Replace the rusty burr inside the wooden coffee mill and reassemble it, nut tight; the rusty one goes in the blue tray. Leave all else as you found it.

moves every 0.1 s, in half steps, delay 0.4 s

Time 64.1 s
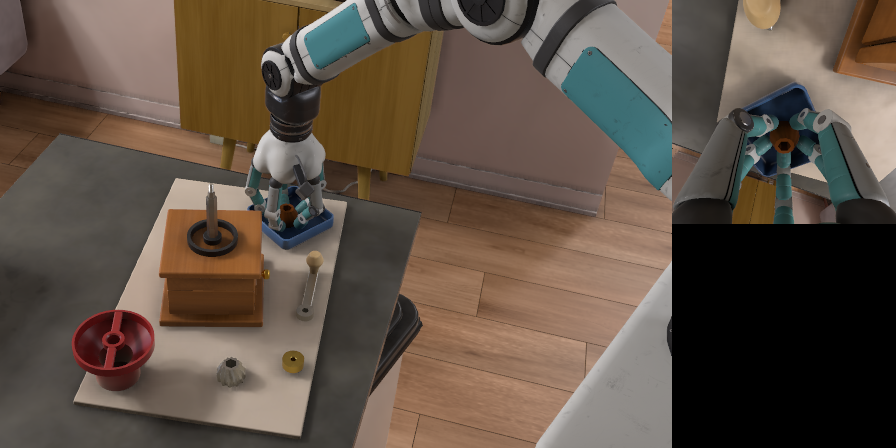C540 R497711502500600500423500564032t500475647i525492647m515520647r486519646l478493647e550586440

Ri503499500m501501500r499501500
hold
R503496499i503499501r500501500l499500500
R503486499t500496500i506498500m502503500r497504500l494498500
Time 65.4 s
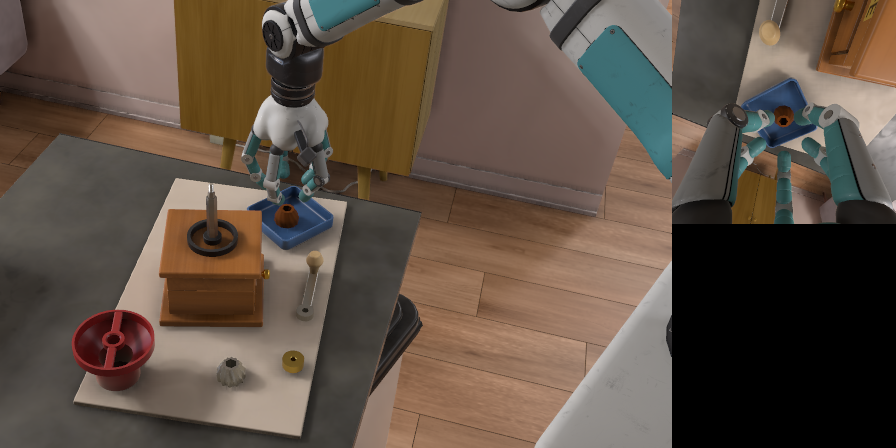C540 R497688499499600500424499565047t500468647i531490647m519526646r481526647l470490647e553572434

R486434412498506499500
R484450403498506499500
R482470395499506502500
R482484392499508502500
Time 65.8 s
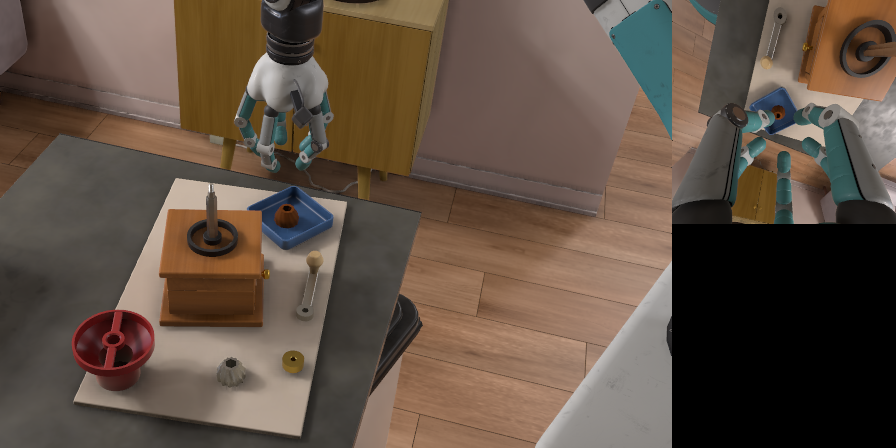C540 R495671487499600501426499568048t500468647i531490647m519526646r481526646l470490647e557557424

R483500391498508499500
R482514392498506499500
R481530397500506500500
R484542401499506502500
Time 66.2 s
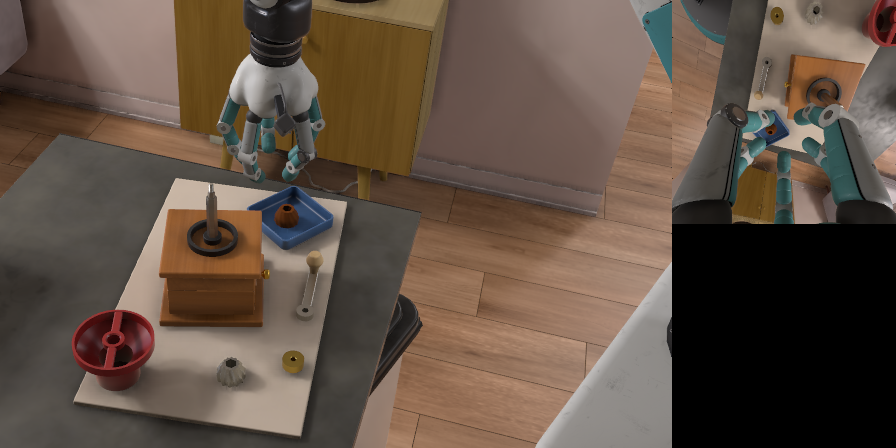C540 R491664465499600501430499571048t500468647i531490647m519526646r481526646l470490647e560547411

R486556409497506501500
R488566417497506501500
R489580430500506500500
R492588444500504500500
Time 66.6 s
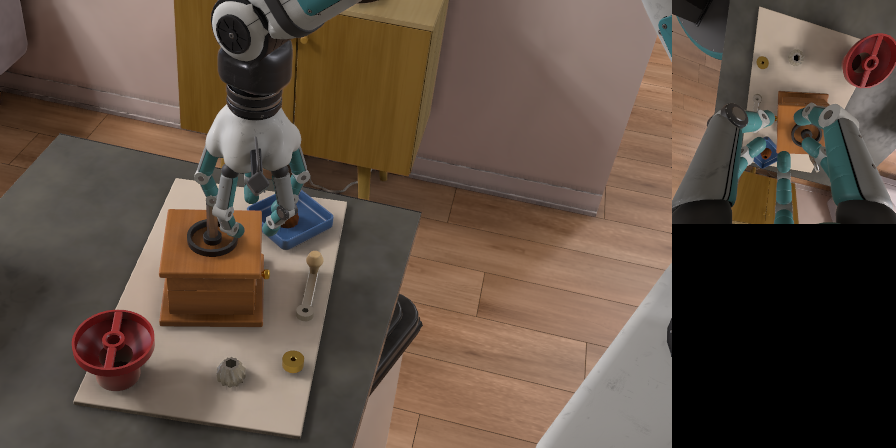C540 R486671440499600501434499575048t500468647i531490647m519526646r481526646l470490647e557545402

R496590460499502502500
R499582478499502502500
R501560491
R502536497
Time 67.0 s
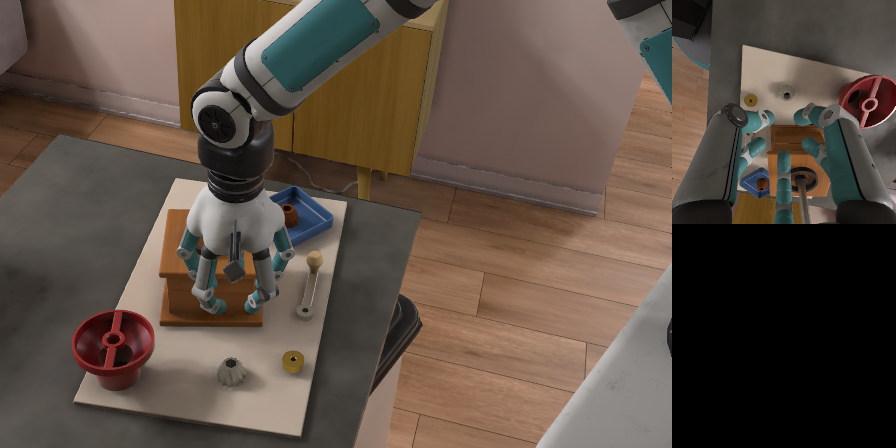C540 R484687427500600501436500577048t500468647i531490647m519526646r481526646l470490647e549550399

R503514499
hold
hold
hold
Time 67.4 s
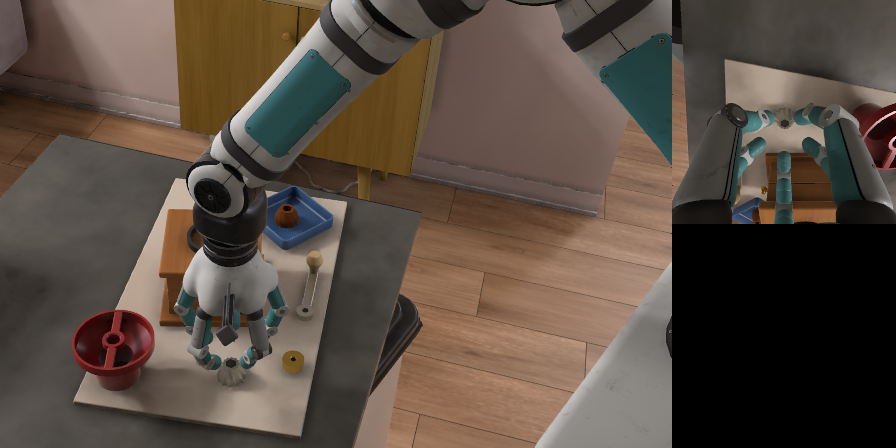C540 R483700424500600500437500578048t500468647i531490647m519526646r481526646l470490647e542557401

hold
hold
R503498502
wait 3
R502506501
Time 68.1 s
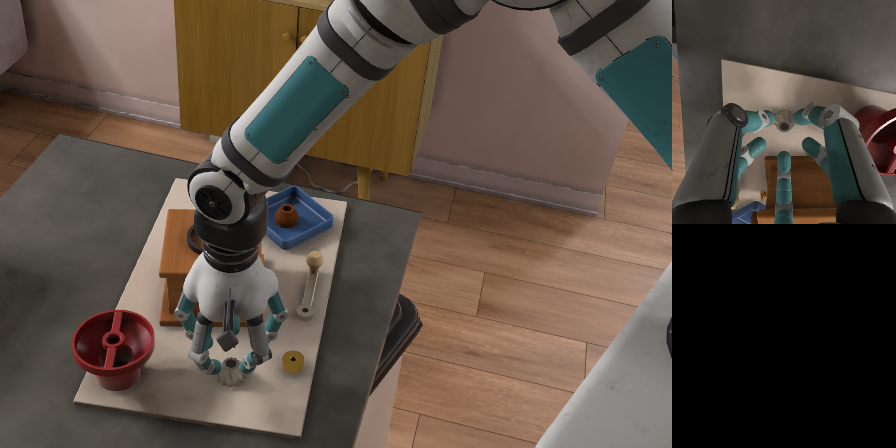C540 R483701424500600500437500578048t500468647i531490647m519526646r481526646l470490647e542558401

R502514501
R501528506
R500538507
R500540504
R502532501500500500500
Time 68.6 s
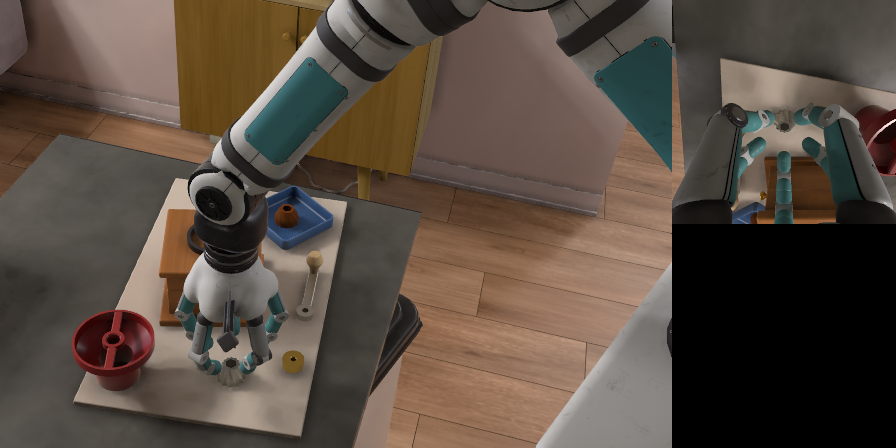C540 R483703425500600500437500578048t500468647i531490647m519526646r481526646l470490647e541559401

R503522499
R503516499
hold
hold
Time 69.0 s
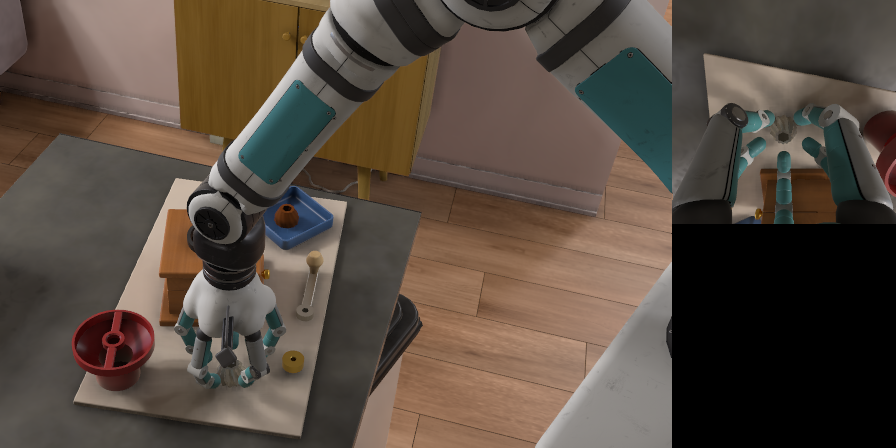C540 R483711425500600500437500578048t500468647i531490647m519526646r481526646l470490647e537564403

Rt500502500i498501500m499499500r501499500l502501500
R504502500500502500500t500506500i495502500m497496500r503496500l505502500
Rt500509500i492503500m495493500r505493500l508503500
Rt500511500i488504500m494491500r506491500l511503500
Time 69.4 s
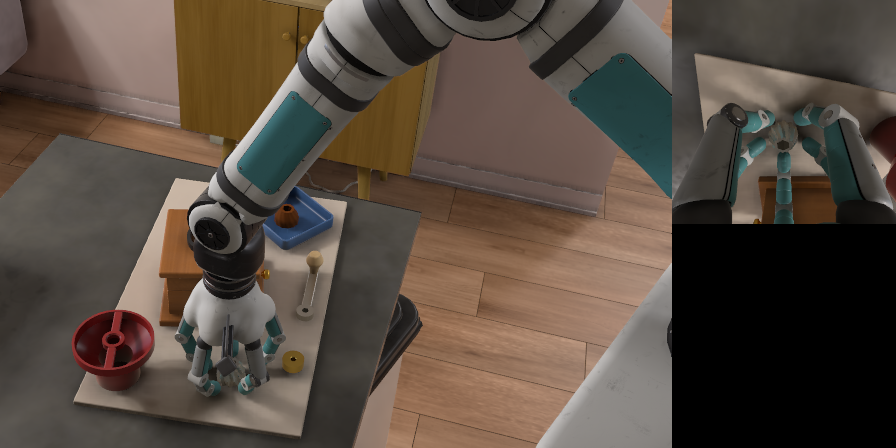C540 R482712425500600500437500578047t500468647i531490647m519526646r481526646l470490647e536566404

Rt500505500m497496500r503496500l505501500
Rt500500499i492503499m497496500r500500499l501500500
Rt500503499i495502498m498498499r502497499l503501499
Rt500510496i487505494m493491495r507490495l512504495
R508496502t500516493i479508489m489485490r512483490l520507489
